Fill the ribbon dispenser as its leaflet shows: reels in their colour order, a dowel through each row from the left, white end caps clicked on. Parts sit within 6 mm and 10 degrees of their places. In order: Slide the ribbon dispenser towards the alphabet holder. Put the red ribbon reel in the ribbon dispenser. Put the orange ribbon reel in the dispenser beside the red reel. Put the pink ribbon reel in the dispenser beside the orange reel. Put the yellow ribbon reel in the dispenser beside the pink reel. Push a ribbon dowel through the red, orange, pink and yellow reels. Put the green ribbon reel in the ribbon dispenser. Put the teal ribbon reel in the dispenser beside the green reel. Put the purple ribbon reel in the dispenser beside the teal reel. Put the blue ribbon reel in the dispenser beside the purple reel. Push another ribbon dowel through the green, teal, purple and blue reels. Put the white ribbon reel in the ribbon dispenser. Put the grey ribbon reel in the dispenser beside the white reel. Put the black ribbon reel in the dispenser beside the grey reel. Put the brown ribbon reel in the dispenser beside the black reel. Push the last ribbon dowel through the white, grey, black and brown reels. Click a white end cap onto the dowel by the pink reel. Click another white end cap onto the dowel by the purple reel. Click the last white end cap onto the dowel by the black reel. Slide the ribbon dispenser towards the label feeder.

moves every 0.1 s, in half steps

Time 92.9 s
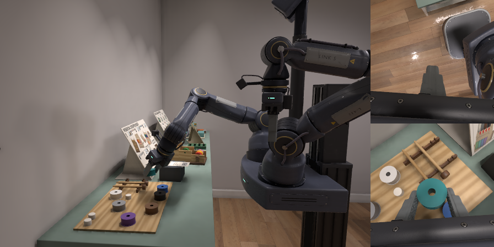C507 R462584509454582535564503576049e515508552 L558532413500600500543500590000e635487405

R557464613474522475500
R557468613472522474500
R557470613469522475500e556472636
R553476611470522480500e566482632
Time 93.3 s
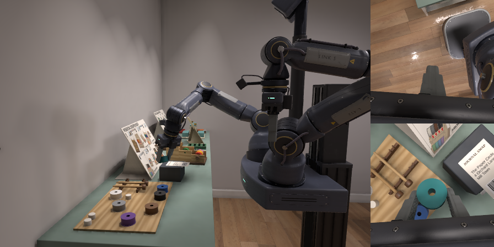C507 R474578532474594522577506564049e525499581 L558532413500600500543500590000e635487405

R550480614470522480500
R548482618467524481500
R544486618464524482500
R540492616463524484500
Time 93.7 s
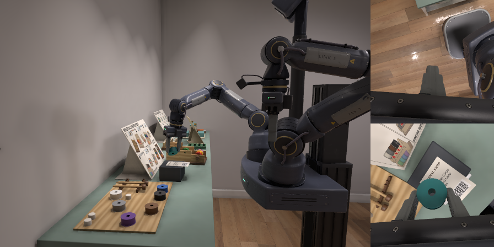C507 R484574557489599500587510548049e544496606 L558532413500600500543500590000e635487405

R538496617464524486500e597520587
R533496618464524488500
R531498617464524488500
R531502617465526491500
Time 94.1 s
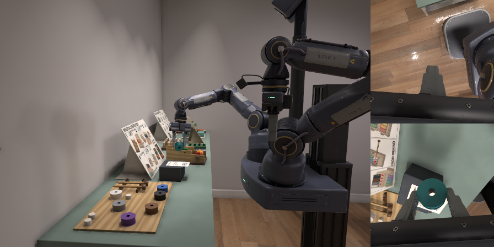C507 R491574580494597477594513530049e565501622 L558532414500600500543500590000e635487405

R528504615464526493500
R525506616463526495500
R524508613462526496500
R524508613463526499500
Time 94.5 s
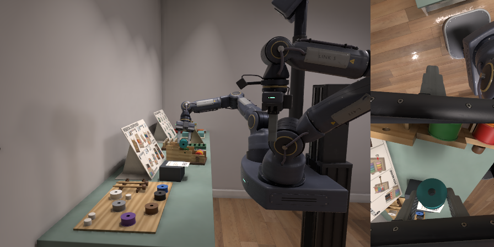C507 R497575608489586449599514504049e579512631 L558532414500600500543500590000e635487405

R522510613465524500500
R518510598470522500500
R514508581475520502500
R512506558481514503500
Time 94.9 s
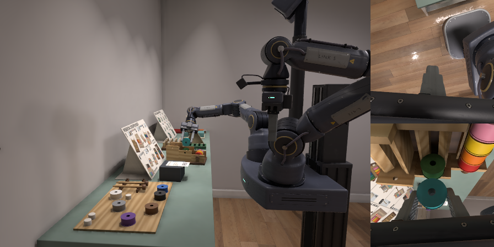C507 R502577629479572434598515485049e584524635 L558532414500600500543500590000e635487405

R507504538488508501500
R501500518494504499500
R500500504498502499500
R501498498
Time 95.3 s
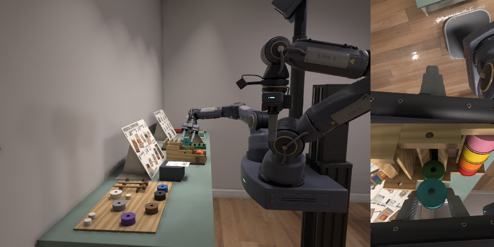C507 R502578632477569432597514481049e583528635 L558532414500600500543500590000e635487405

hold
hold
hold
R500498496
R498498495
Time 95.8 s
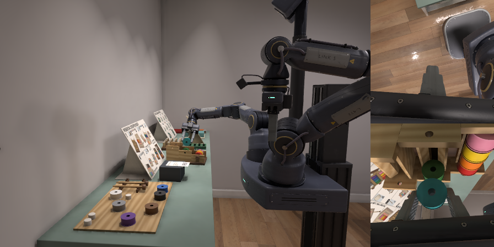C507 R502578632477569432597514481049e584528635 L558532414500600500543500590000e635487405

hold
hold
hold
R501512498
R498526499
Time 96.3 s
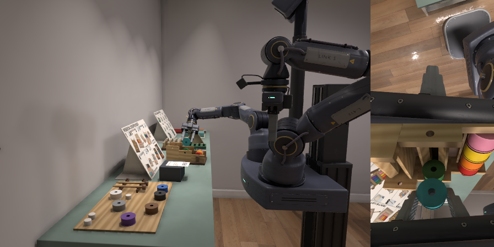C507 R502578632477569432597514481049e583528635 L558532414500600500543500590000e635487405

R496536498
R498542499503500499500
R500542500
R501538498
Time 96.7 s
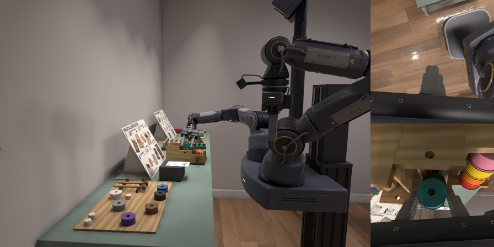C507 R501587632477570432597514482049e582533635 L558532414500600500543500590000e635487405

R500530496
R502518496500500500510
R502510496500500500507
hold
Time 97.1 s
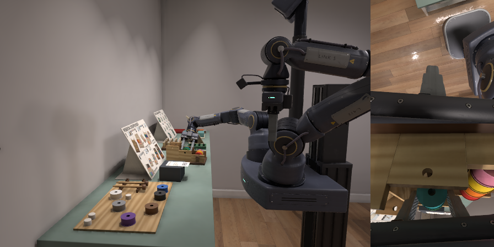C507 R501592631477570432597514482049e582536635 L558532414500600500543500590000e635487405

hold
hold
hold
hold
hold
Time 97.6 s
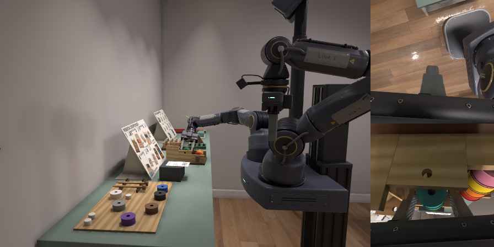C507 R501592631477570432597514482056e582536635 L558532414500600500543500590000e635487405

R502478501
R505456502
R509426500502498501500
R508408488504494502500
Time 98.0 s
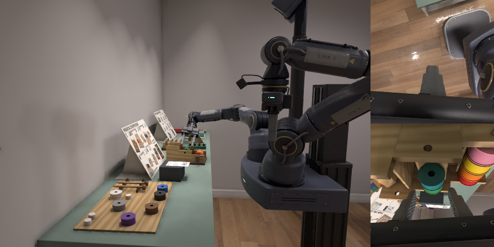C507 R502581632478571433597514483056e584531635 L558532414500600500543500590000e635487405

R498424446513484499500
R486456404522472499500
R478484383529468500500
R476502382528470501500e463454484
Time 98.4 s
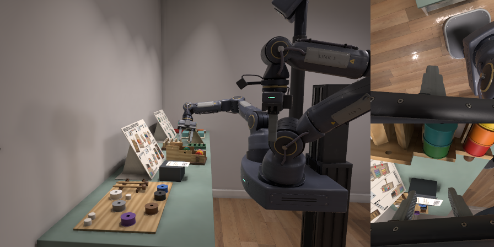C507 R498573611491582443599515505056e582518633 L558532414500600500543500590000e635487405

R474510377527468503500
R474512381527468503500
R474512381528470506500
R474510381527470508500
